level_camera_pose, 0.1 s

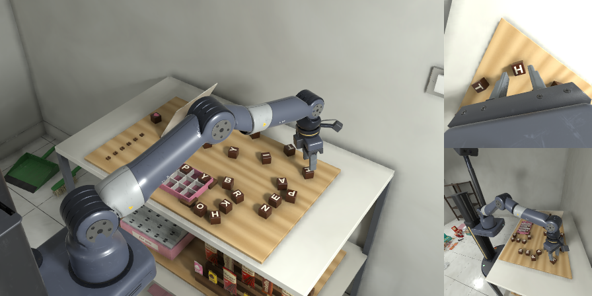R 276 1010 1169, 13 99 4, 23 1 -97, 43. Base. Camera 1085, 0 63 77, 100 0 0
R569752542513599504523501403043 B500500500

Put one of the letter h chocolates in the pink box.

R569755542
